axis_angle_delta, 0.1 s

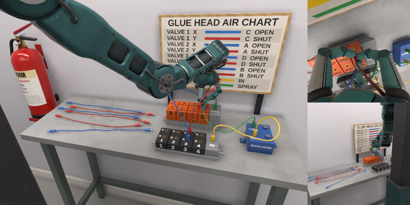R 603 -230 104, 13 -11 -99, -68 -74 -1, 10, tips 0 -17 136, 3 2 135, -17 10 136. Base. Camera -189 -326 534, 80 35 -48, 37 -93 -5

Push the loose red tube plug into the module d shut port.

position: 0.2 0.8 -0.7; rotation: 0.11 -0.10 -0.99 0.5; gripper: 0.0; thumb: 0.0 0.3 -0.2; index: -0.2 -0.1 -0.2; middle: 0.4 -0.2 -0.2
base: 0.0 0.0 0.0
